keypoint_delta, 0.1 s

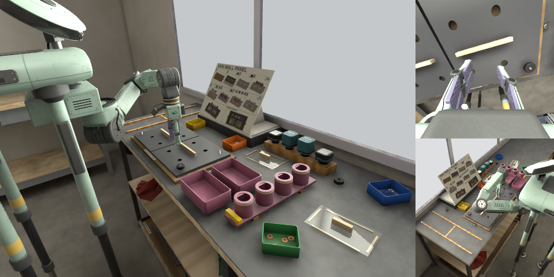R -160 415 928, 0 100 -1, 30 -1 -95, 50. Base. Camera 514, -3 42 91, 100 7 0

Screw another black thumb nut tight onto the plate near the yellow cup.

R485500538482499495515501511
